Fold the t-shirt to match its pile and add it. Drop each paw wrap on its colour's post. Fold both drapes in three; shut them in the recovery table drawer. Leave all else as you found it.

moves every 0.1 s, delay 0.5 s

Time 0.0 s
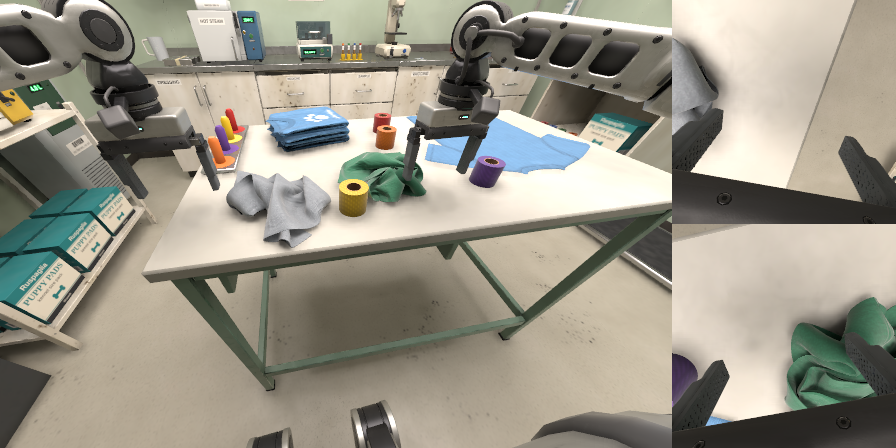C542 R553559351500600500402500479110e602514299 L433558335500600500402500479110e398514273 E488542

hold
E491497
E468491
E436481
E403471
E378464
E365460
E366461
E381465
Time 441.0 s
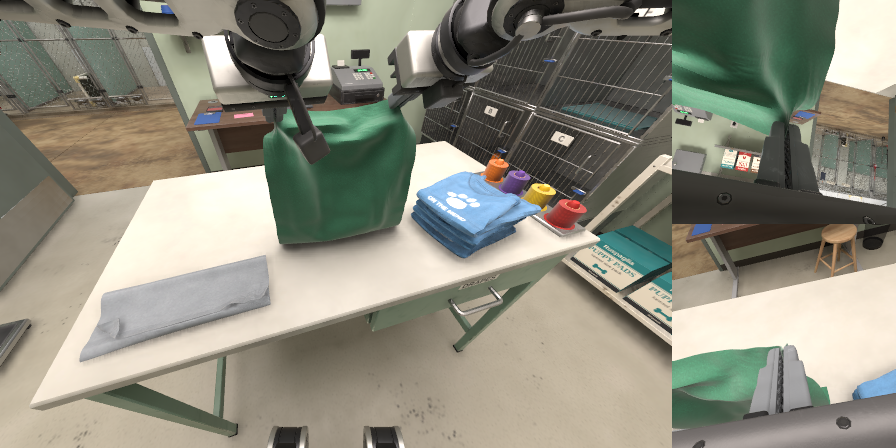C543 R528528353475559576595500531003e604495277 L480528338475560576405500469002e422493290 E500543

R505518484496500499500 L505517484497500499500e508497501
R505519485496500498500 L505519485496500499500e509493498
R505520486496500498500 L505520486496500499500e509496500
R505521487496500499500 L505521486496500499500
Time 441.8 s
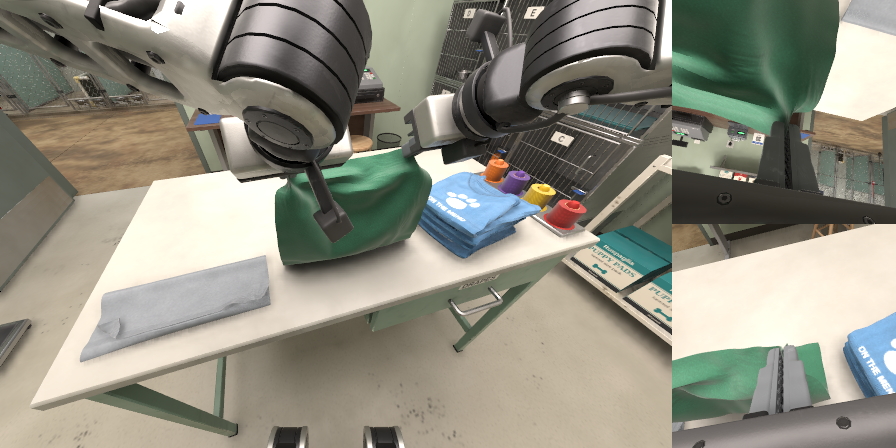C543 R533543338477567570595500531003e612500272 L485543322477567571405500469002e428489290 E500543

R500502499
hold
hold
hold
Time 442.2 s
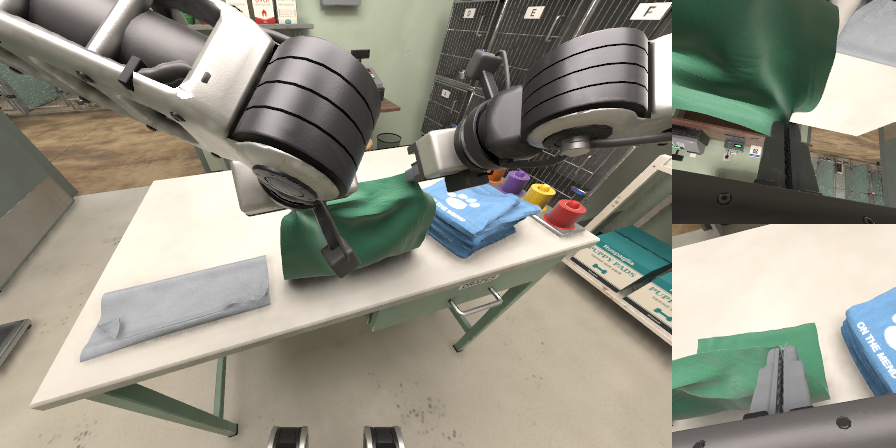C543 R535551333478571567595500531003e614503271 L487551317478571567405499469002e431491292 E500543

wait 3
R500500499 L501501500
R502503496498500500500 L502503498499500499500
R504506492497501499500 L503506495497501499500
R506509488495502498500 L504509492494502499500
R507512486493502498500 L505512490493502498500
R507514485492502498500e501498497 L506513489493502497500
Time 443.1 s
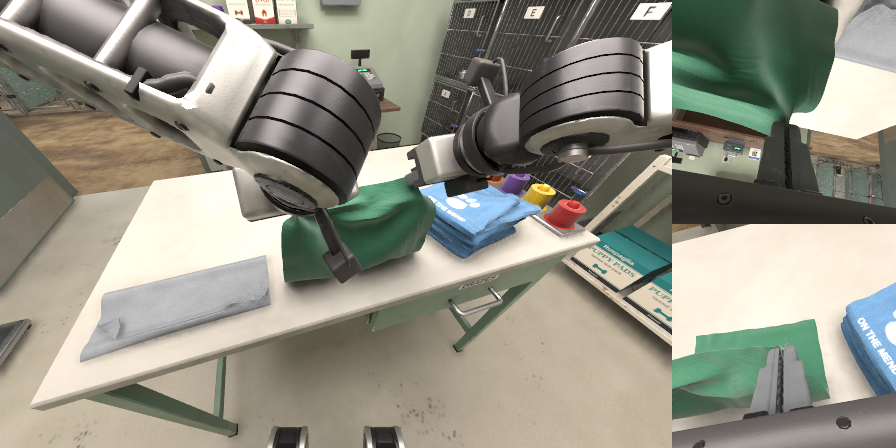C543 R535552332478571567595500531003e614503271 L487552317478571566405500469002e431491293 E500543

R506514485492502497500 L505514488492502498500
R505514485492502497500 L504514488492502498500
R506515485492502497500 L505515487492503497500
R506515484491502498500 L505516486491502497500
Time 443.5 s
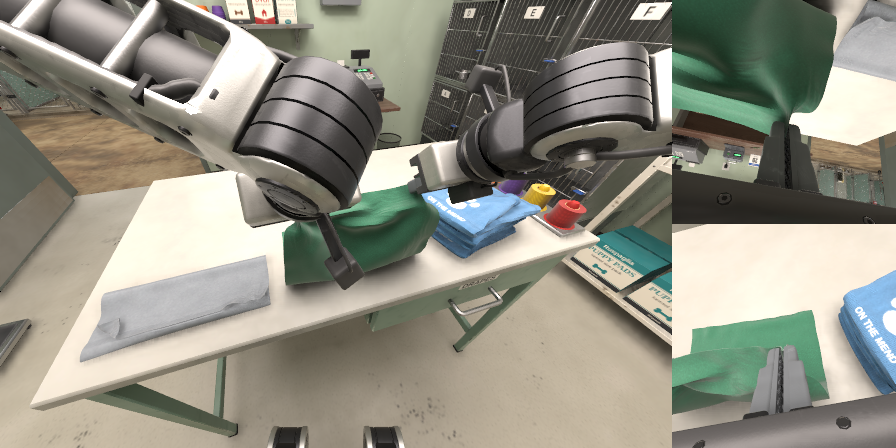C543 R536554329480574564595500530003e615504270 L488555315480575563405499470002e432493294 E500543

R505515484491501498500 L505516486491501498500
R504517483490500497500 L505516485490500497500
R505518483489500497500 L504517483489500497500
R504517486489500497500 L503517485489500497500e497510504
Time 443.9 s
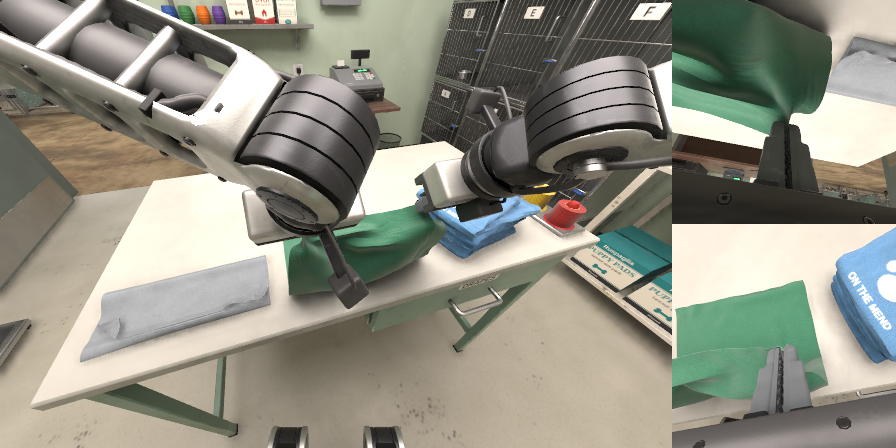C543 R539561323485582555596500527003e615504270 L490561310484582555404499473002e432496296 E500543

R503517490489500497500 L503517489489500497500
R501517496491500497500 L501517496491500498500
R499516502495500498500e492500510 L499517502494500499500
R498516507497500499500 L498516507497500499500
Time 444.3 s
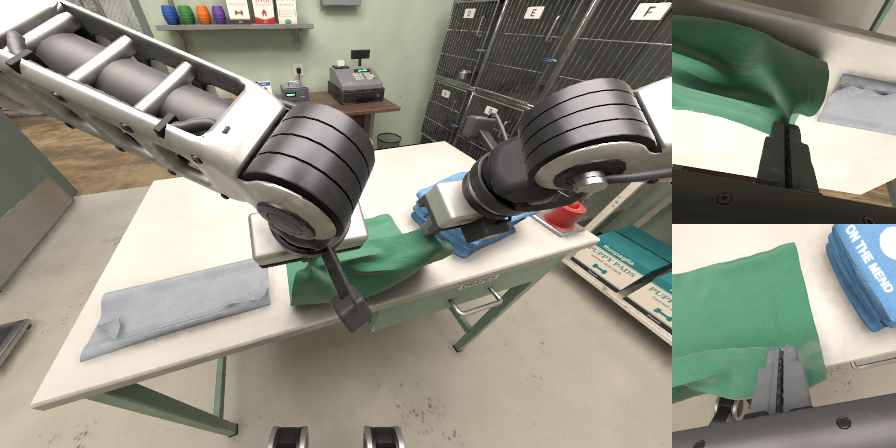C543 R541568316488589543597500526003e615505270 L492568303488589543403500475002e431501298 E500543

R497515512498501500500 L497515511498500499500
R496515514498500500500 L497515514498500499500
R496514514498500499500 L496515514498500499500
R496514513498500499500 L496513514498500499500
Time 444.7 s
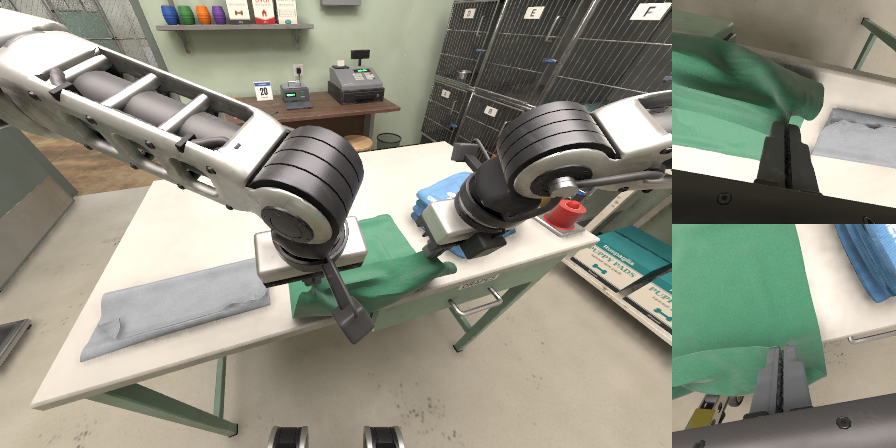C543 R542575311492595529597500526003e613506274 L493575299492595529403500475002e430506300 E500543

R496513513 L496513513
R497513514499500500500 L496513514499500500500
R497513514498500500500 L496513514
R496513514 L496513514499501500500
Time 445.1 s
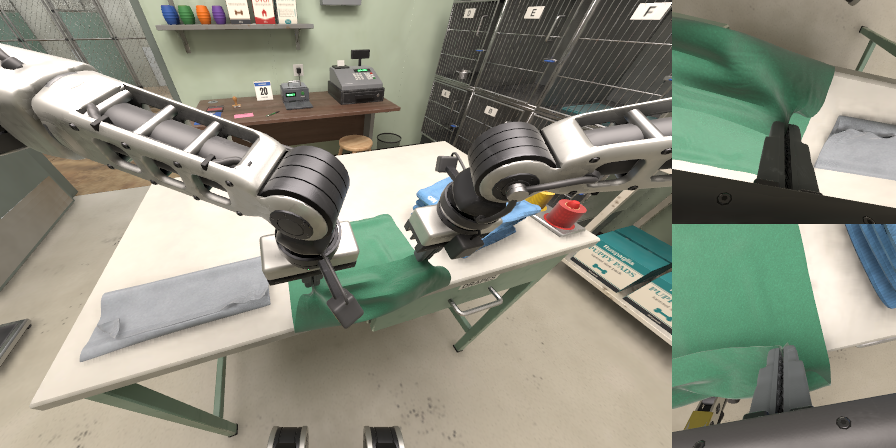C543 R541582316493597525597500525003e610507279 L492582303493597524403500474002e427512301 E500543

R496513513499500500500 L497513513
R497514513 L497514513499500499500
R497513512499500499500e490504509 L497514512
R497511509e492502507 L497511509499500500500
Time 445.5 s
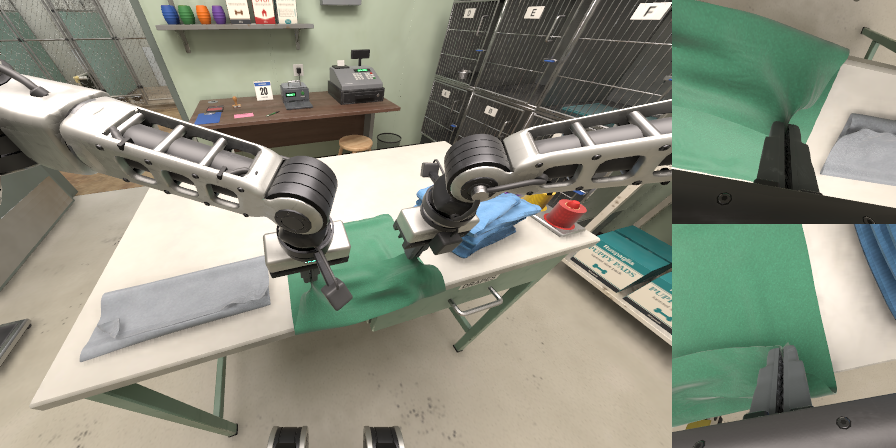C543 R540588322494597522597500525003e606510284 L491588309494597522403500474002e424516302 E500543

R498507506e494502505 L498507507499500500500
R499504504
hold
hold
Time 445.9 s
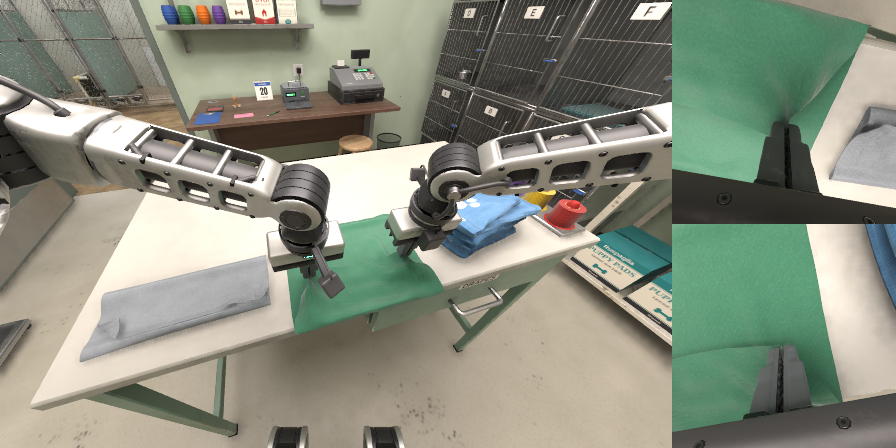C543 R538594327494598520597500525003e602513288 L489594315495598521403500475002e423520302 E500543

L500500500
hold
hold
R500504500 L500505500
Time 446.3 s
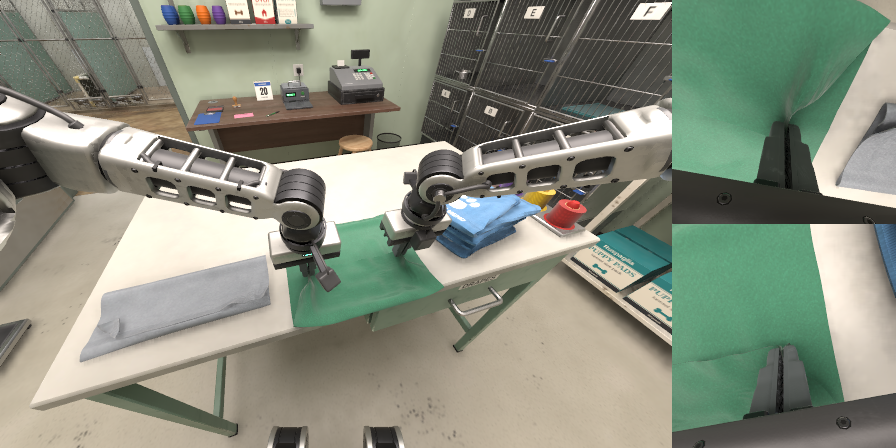C543 R537597330495598519597500526003e599514291 L488597318495598519403500475002e422523302 E500543

R500509500 L500509501
L500507501
R500502501 L500502500
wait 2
R503501501500500500535 L497500499500500500535
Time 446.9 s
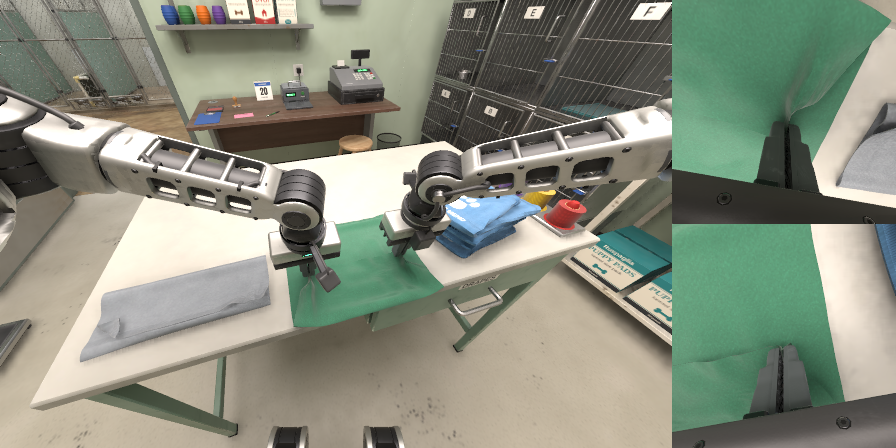C543 R537598331495598519597500526003e599514291 L488598318495598519403500475002e422523302 E500543

R506500501 L494500498e496496498
R507500502 L493500498
R507500502 L493500499
R507500502 L493500499
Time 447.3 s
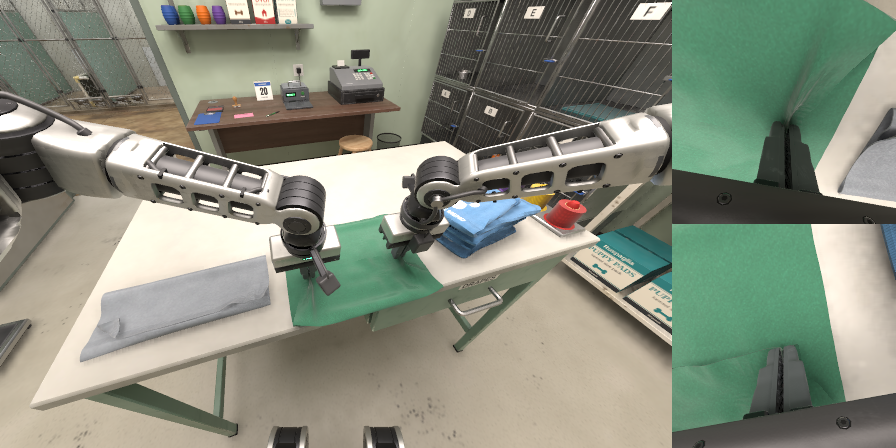C543 R537600331495598519597500525003e599515292 L488600318495598519403500475002e423524302 E500543

R507500501 L493500498
R504500501
hold
hold
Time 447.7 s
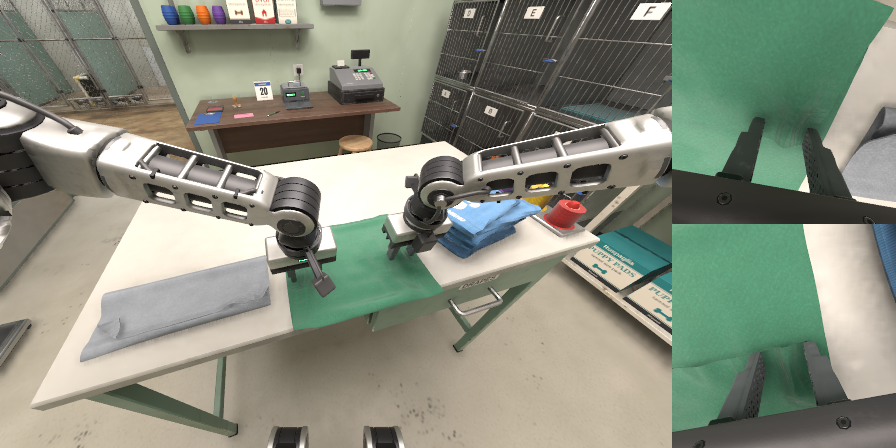C543 R539600331495598519597500525038e600516291 L486600317495598519403500475037e421523302 E500543

hold
R500490500 L500490500
R500480500 L500480500
R500480500499500500500 L500480501499500500500
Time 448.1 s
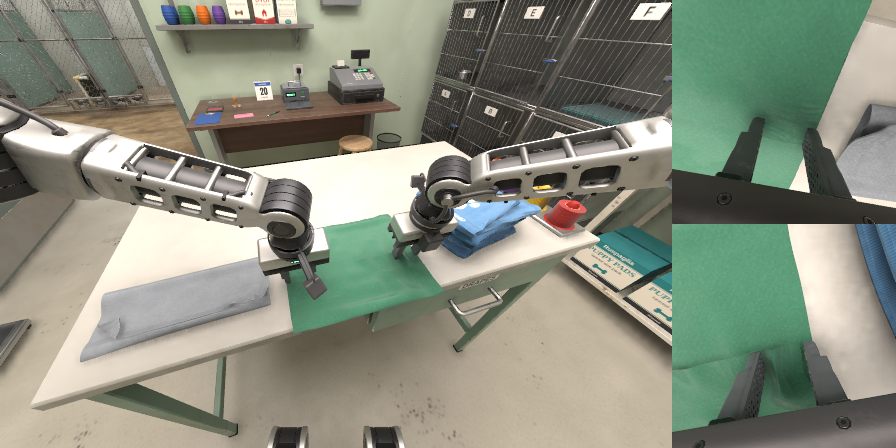C543 R542600332495598519597500525038e602516289 L484600317495598519403500475037e418523301 E500543

R499486502498500500500 L499486502498500500500
R498493507497500500500 L498493507497500499500
R496498512496500499500 L497498513496500499500
R494500519496500498500 L496501520496500499500
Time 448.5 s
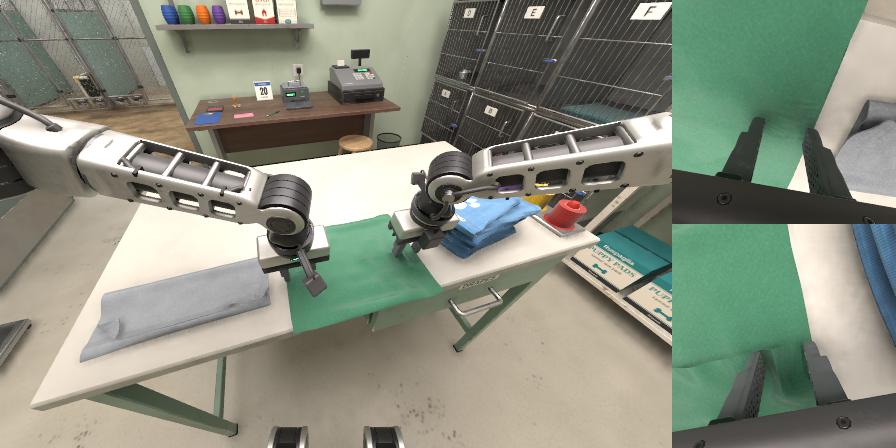C543 R542597332495598519597500526038e602515289 L484597317495598519403500475037e418522300 E500543

R492501525496500499500 L495501527496500499500
R490501531496500499500 L494501533496500499500e504502502
R488501536496500499500 L493501538497500499500
R486501541497500499500 L491501544497500499500
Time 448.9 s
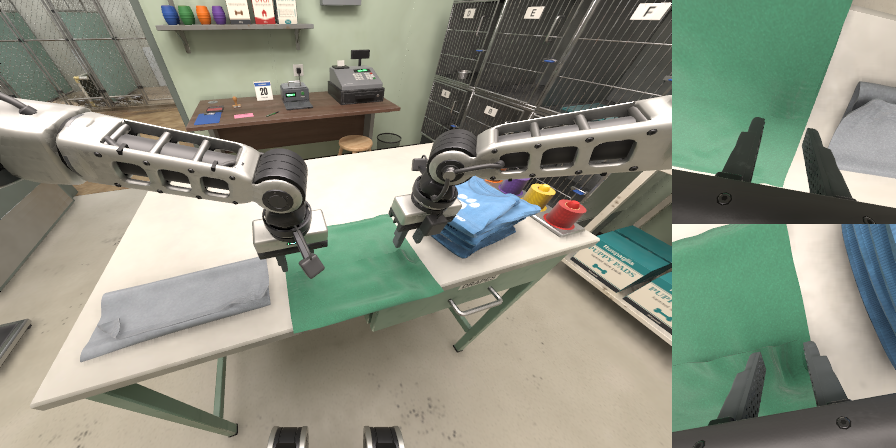C543 R541592334495599516597500525038e602513289 L483592319496599516403500475037e417520299 E500543

R485502544497500499500 L490501546496500499500
R488501538498500499500 L492502539497500499500
R491501528499500500500 L495501529
R496500515500501500500 L497500515500500500500
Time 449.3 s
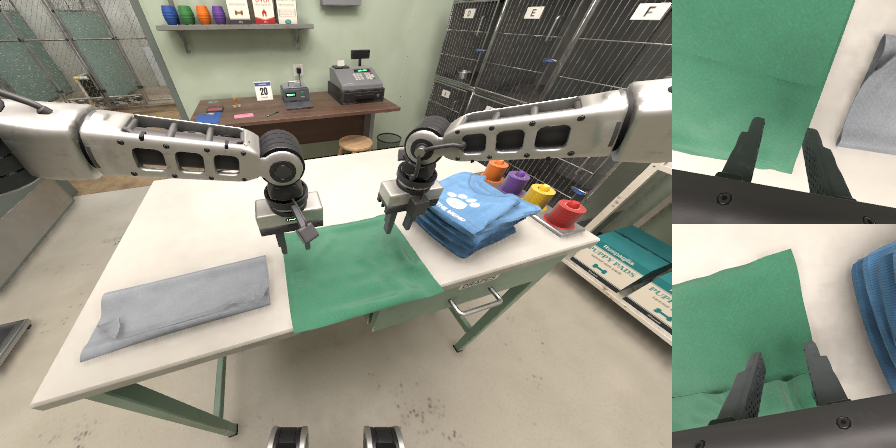C543 R537592346497599510597500526038e593515295 L481592332497599510403500475037e417521300 E500543

hold
hold
hold
hold
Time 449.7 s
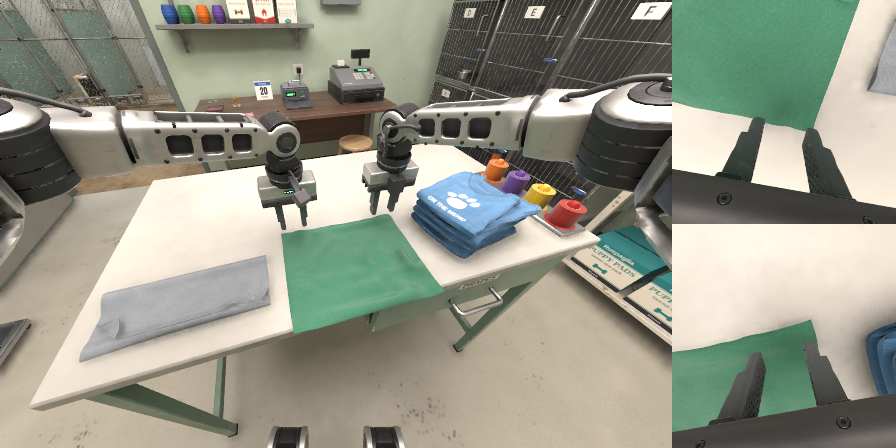C543 R532593362499600505597500526038e577521303 L477593349499600505403500475037e422525302 E500543

hold
R501508498 L501508498
R501516497 L501516495
R501520496 L501520494e499507500
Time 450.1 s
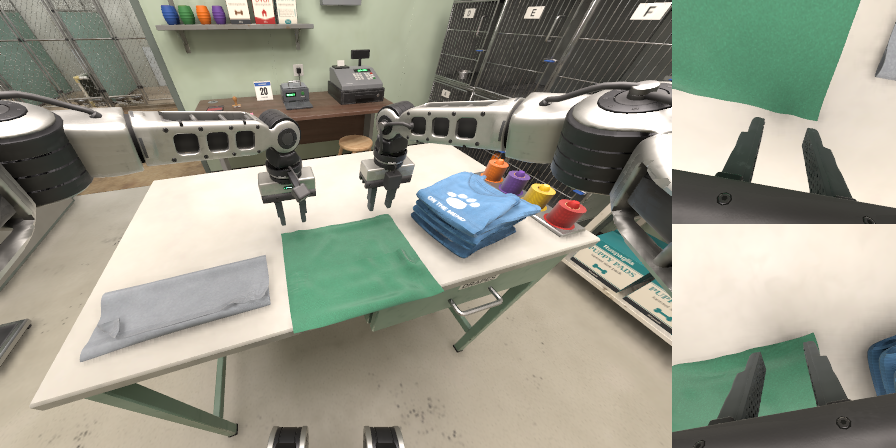C543 R531593365499600505597500525038e572523304 L477593352499600505403500475037e424526303 E500543

R501519496e500505500 L500518495e498505501
R501512498 L501511496e500502500
L500504498e500500500
L500502499e500500500
Le500501500
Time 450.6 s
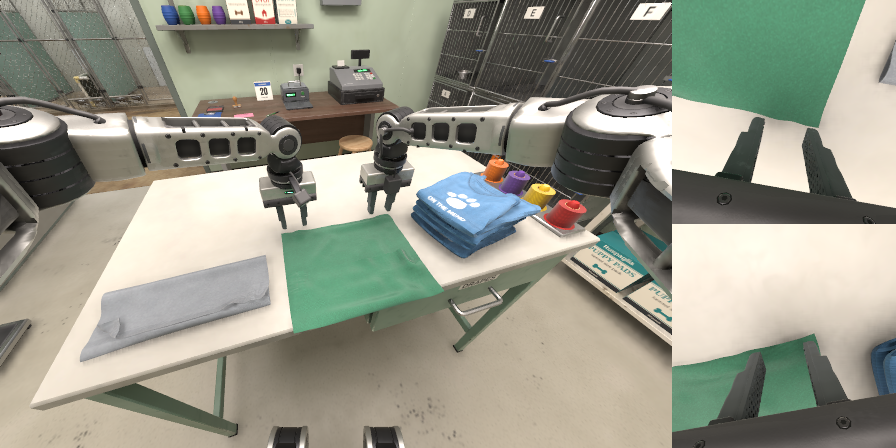C543 R531596364499600505597500525038e573525304 L477596351499600505403500475037e423528303 E500543

hold
hold
R499501499500500500492 L501502500500500500492
R497501499 L503502501
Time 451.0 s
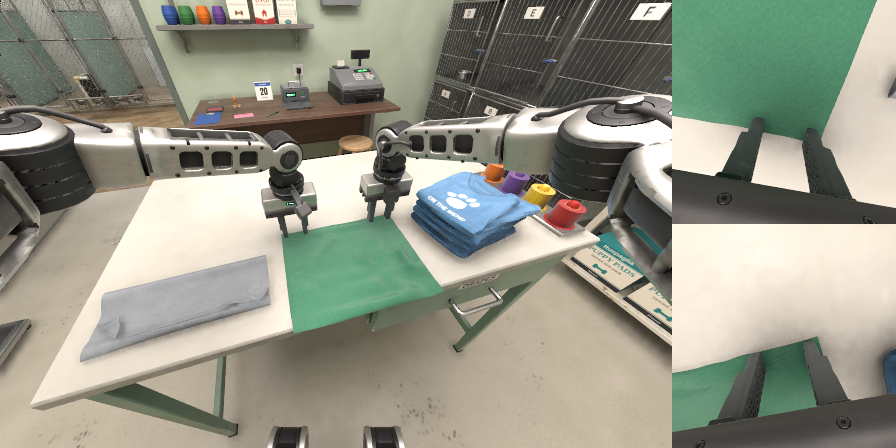C543 R532601363499600505597500525038e573526305 L477601349499600505403500475037e423528303 E500543

R496501499500500500492 L505502501
R495501499 L505502501499500500492
R495501499499499500492 L504502501
R495501499 L504502501500500500492
R496501499500500500494 L504502502
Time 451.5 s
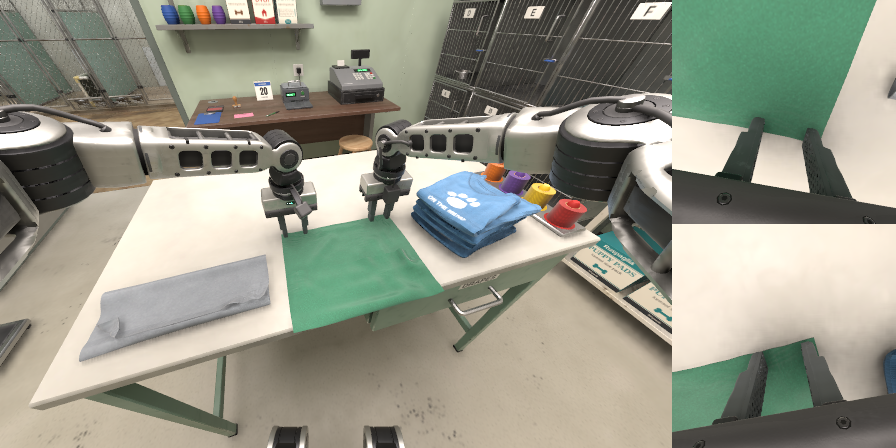C543 R531601363499600505597500525030e573526304 L478600349499600505403500475037e423528303 E500543

R496501499 L504502502500500500494
R496501499500500500497 L505502501
R495501499 L505502501500500500497
hold
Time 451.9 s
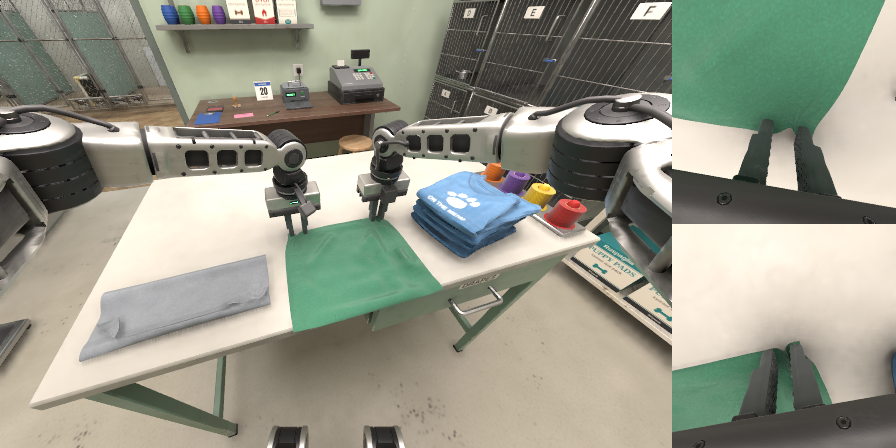C543 R530600363499600505597500525014e572526305 L479600350499600504403500475021e425529304 E500543

hold
R500501500500500500497
L500502500500500500497
hold
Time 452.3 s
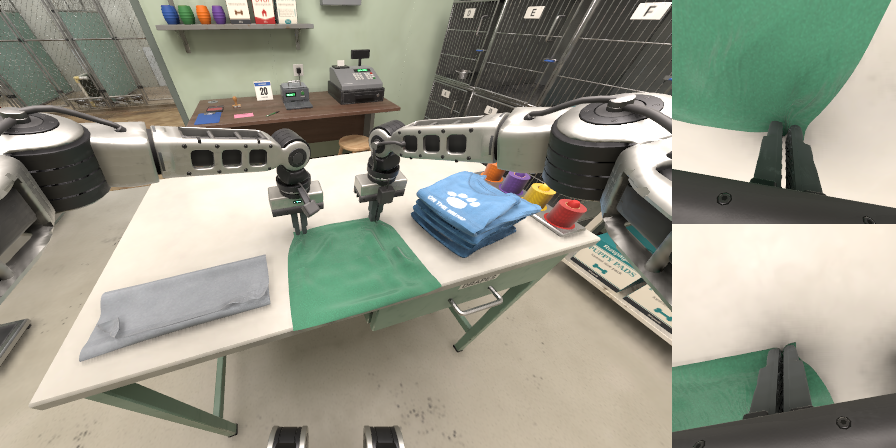C543 R528601362499600505597500525003e571526305 L481600350499600505403500475006e427529304 E500543

hold
R501497499501500501500 L499498498501500500500
R502492497503500501500 L499493496503500501500
R503486494505501501500 L499487494505500502500
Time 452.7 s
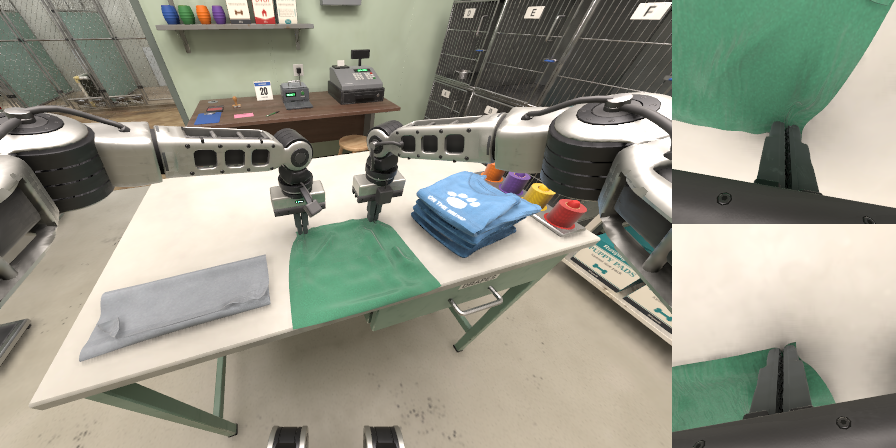C543 R527601362499600505597500526003e570526305 L482600350499600505403500475002e428529304 E500543

R503484492505500502500 L500484491505500502500
R504484491506500502500 L500484490505500501500
R504485490506500502500 L501485490506500501500
R504486488506500502500 L502486488507500502500
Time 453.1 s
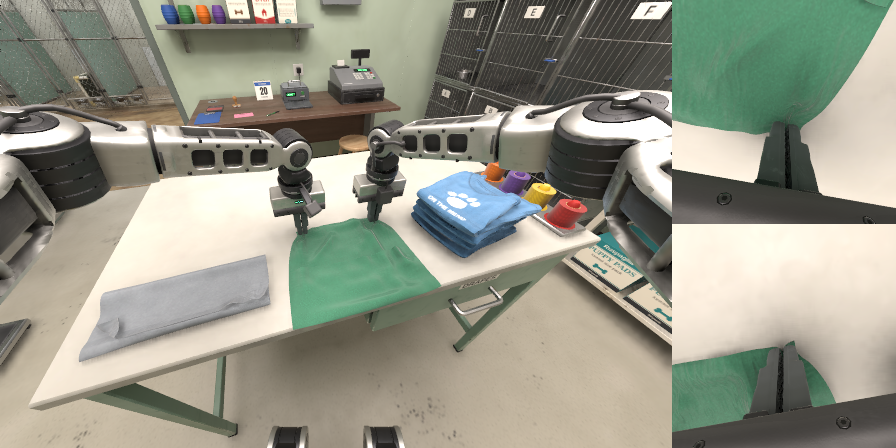C543 R528600361498600506597500526003e571525304 L482600350499600506403500475002e427528304 E500543

R504486487506500502500 L503486487506500502500
R504487486506500502500 L504487486506500502500
R504487485506500501500 L504487485506500502500
R504488484506500501500 L504488485507500502500e500486497
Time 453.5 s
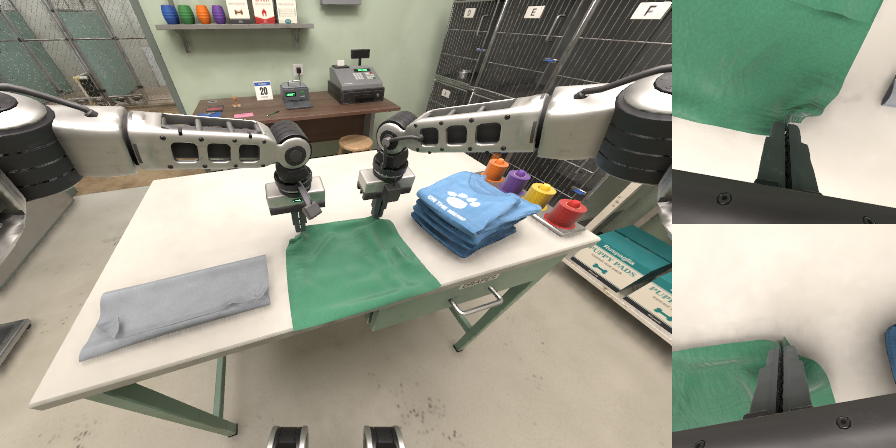C543 R529593358496599515597500525003e579519302 L482593346496599514403500475002e423524303 E500543

R504488484507500502500 L504488484507500502500e501485497
R504490484507500502500 L505490483506500502500
R505492483506501502500 L505492483506500502500
R504494484506500502500e513492488 L505493484506500502500
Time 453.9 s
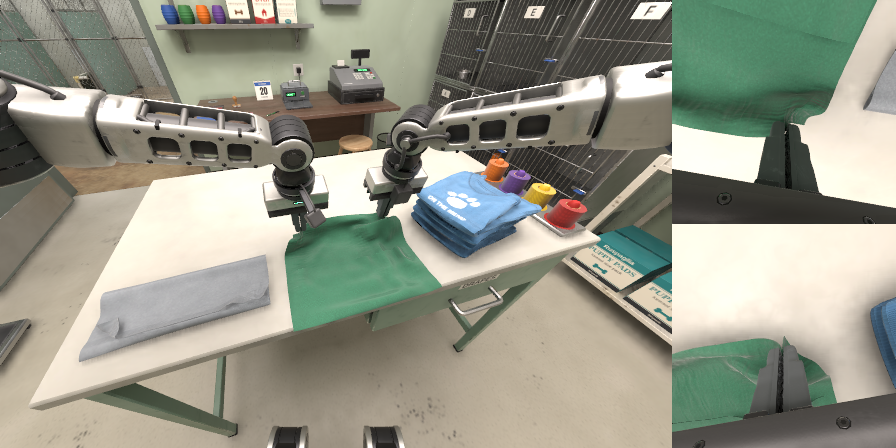C543 R531587352493597524597500526003e588513297 L483587340494597524403500475002e421519301 E500543

R504495484506500502500 L505495484506500502500
R505498484506500501500 L504498484507500502500
R505501485507500501500 L504501485507500502500
R504504485508500502500 L504504485507500502500
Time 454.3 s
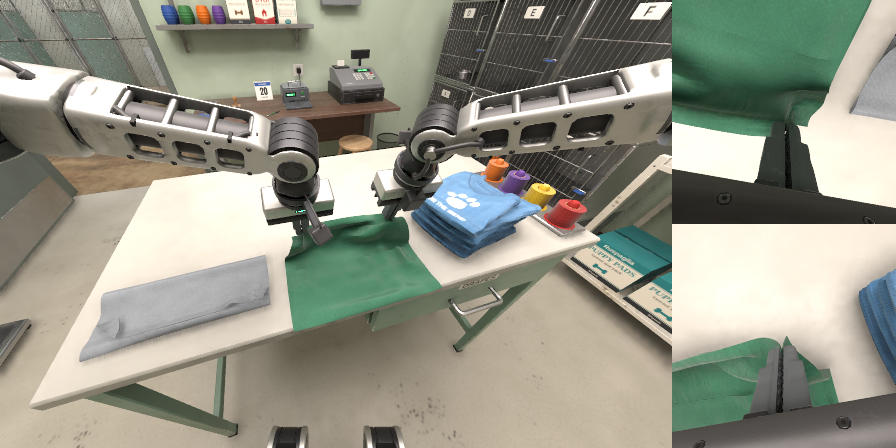C543 R532582345491594534597500526003e595508292 L485582333491594534403500475002e421513300 E500543

R504507484508500502500 L504506484508500502500
R505509484507500502500 L505508484508500502500
R505510485507500502500 L504510485508500502500
R504511485507500502500 L504511485507500502500e522502505
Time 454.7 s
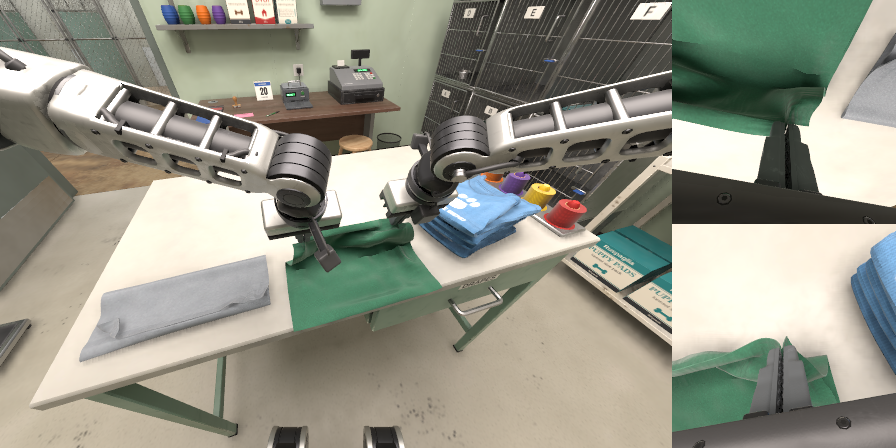C543 R534581338489590543597500526003e601506286 L487581326488589543403500475002e424511300 E500543

R503511485508500502500 L504511485507500502500
R504511486507500502500e512524495 L504511486506500502500
R504512487505500502500e510525495 L503513487505500502500
R503513488504500501500e509524496 L503513488505500501500
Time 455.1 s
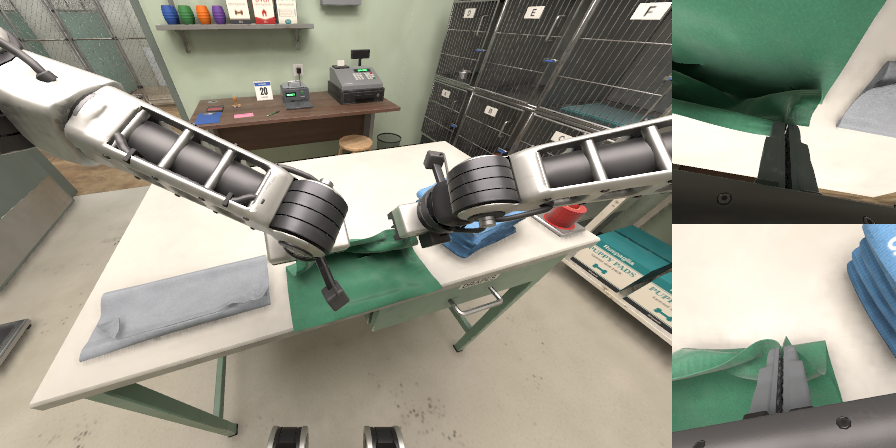C543 R536584331486583553597500526003e607509283 L489584319486583554403500475002e430510302 E500543

R503514489504500501500e508526495 L503514489504500501500
R503512492504501501500 L503512491503500501500
R502508494 L501508494
R501504497501500500500 L500504497501500500500
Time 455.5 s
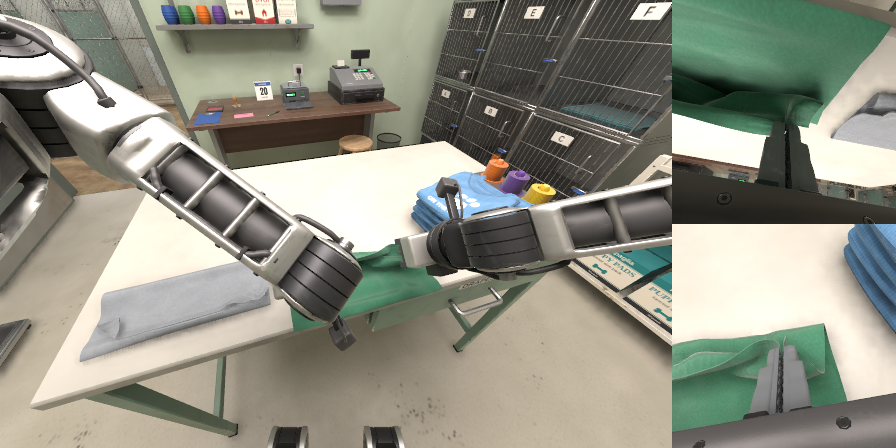C543 R538589324484577562597500526003e612517281 L491589313484577562403500475002e439512304 E500543

hold
hold
hold
R500498497498500500500 L501498495501500501500
